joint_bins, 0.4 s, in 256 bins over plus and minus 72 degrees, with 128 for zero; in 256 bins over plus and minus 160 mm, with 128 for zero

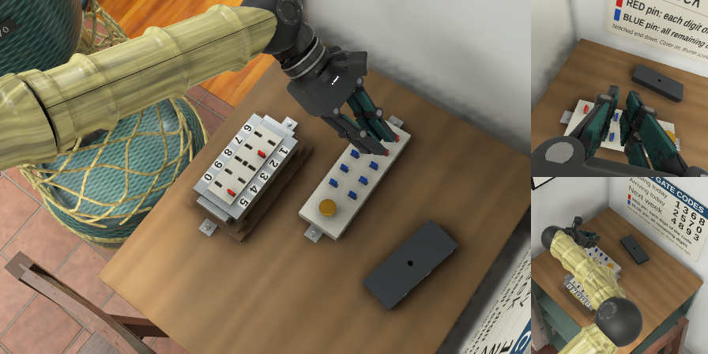R joints 113 -5 68 97 59 66 102, 730 337 102, 72 17 -67, 24 -97 0, 14. Torso joints 592. Camera 954 64 858, -34 14 -93, 62 78 -11

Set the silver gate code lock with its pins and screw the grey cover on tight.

123 123 125 121 125 126 129 32 128
